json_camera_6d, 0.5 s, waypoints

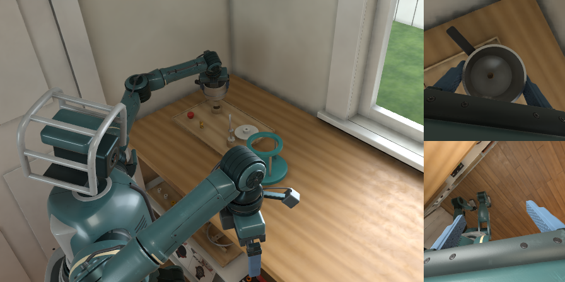R 67 207 832, 7 77 63, 20 61 -77, 110. L 13 -234 1789, 6 33 94, 100 -7 -4, 93. Base. Camera 1079, -7 -77 -63
{"right": {"position": [0.067, 0.207, 0.832], "rotation": [0.976, -0.184, 0.115, 0.205, 0.605, -0.769], "gripper": 0.110}, "left": {"position": [0.013, -0.234, 1.789], "rotation": [-0.048, -0.942, 0.333, 0.997, -0.066, -0.043], "gripper": 0.093}, "base": [0.000, 0.000, 0.000]}

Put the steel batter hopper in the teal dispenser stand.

{"right": {"position": [0.067, 0.207, 0.831], "rotation": [0.976, -0.184, 0.115, 0.205, 0.606, -0.769], "gripper": 0.110}, "left": {"position": [0.008, -0.318, 1.703], "rotation": [0.138, -0.942, 0.307, 0.974, 0.073, -0.214], "gripper": 0.083}, "base": [0.000, 0.000, 0.000]}
